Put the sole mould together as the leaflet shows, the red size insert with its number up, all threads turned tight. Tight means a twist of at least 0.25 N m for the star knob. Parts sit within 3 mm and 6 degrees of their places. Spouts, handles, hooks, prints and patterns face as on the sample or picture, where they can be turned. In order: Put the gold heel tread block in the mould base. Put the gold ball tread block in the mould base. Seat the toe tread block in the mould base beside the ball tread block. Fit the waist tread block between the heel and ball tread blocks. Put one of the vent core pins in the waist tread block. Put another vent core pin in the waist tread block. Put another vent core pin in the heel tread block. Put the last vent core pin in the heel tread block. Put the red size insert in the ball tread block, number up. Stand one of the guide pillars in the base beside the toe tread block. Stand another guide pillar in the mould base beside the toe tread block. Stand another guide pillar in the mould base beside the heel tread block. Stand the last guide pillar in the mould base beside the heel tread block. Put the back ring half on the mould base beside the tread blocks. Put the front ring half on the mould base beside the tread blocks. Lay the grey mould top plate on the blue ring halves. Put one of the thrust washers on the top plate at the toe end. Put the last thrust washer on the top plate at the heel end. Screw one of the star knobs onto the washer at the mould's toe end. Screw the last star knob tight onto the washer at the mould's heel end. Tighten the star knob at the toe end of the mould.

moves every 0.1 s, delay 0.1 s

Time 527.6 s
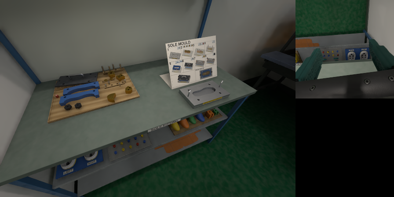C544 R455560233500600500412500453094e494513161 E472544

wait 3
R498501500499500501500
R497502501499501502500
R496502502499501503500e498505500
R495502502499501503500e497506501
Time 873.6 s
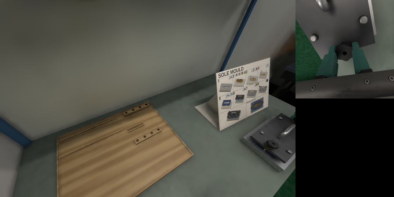C542 R683615335500600500472500596031e648542258 E465542

hold
hold
R499500501500521500500e500497501
R499500501500541500500
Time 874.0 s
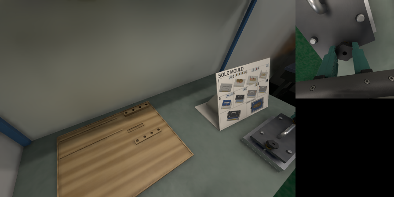C542 R683615335500600500488500599031e648541258 E465542

R499500501500549500500
R499500501500546500500e500500501
R499500501500529500500
R499500501500512500500
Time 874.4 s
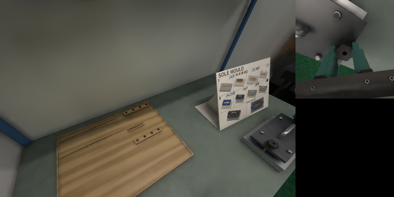C542 R683614335500600500543500590031e648541258 E465542

hold
hold
R499500501500522500500
R499500501500539500500
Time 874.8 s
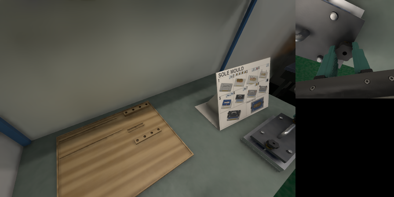C542 R683614335500600500550500587031e648541258 E465542

R499500501500530500500
R499500501500513500500
hold
hold
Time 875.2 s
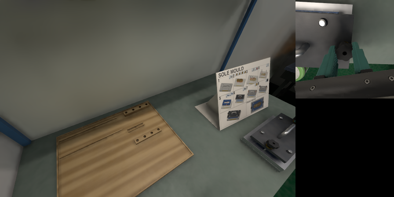C542 R683614335500600500575500567031e648542257 E465542

R499500501500503500513
hold
hold
hold
R500500499500502500500
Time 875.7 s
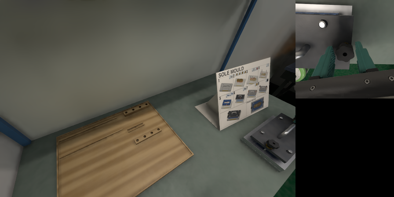C542 R683614335500600500576500565044e648542257 E465542

hold
R500498500
R500490500e501491500
R500480500
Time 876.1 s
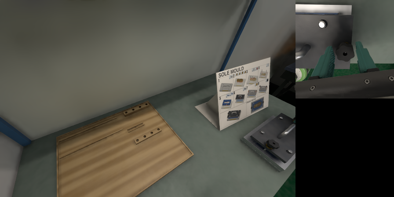C542 R683614335500600500577500564044e648542257 E465542

R500470499
R500463500
R500460500
R500462500
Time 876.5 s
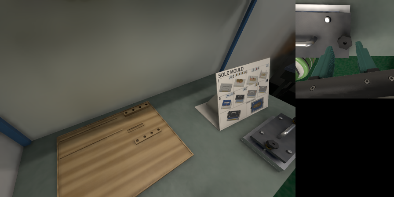C542 R683599335500600500577500564044e649534256 E465542

R500470500e500481501
R500480500e500485502
R500490500
hold
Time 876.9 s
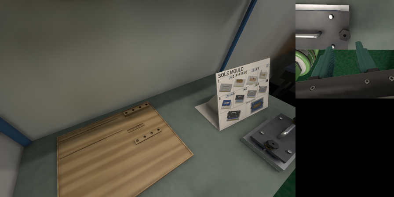C542 R683590335500600500577500564044e649529256 E465542

R500499500
hold
hold
hold
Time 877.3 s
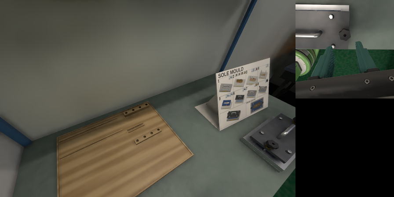C542 R683590335500600500577500564044e649528256 E465542

hold
hold
hold
hold
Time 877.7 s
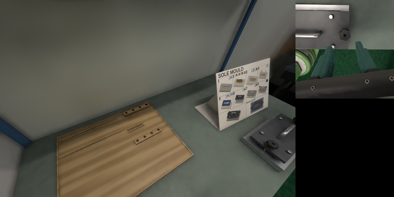C542 R683590335500600500577500564044e649528256 E465542

done
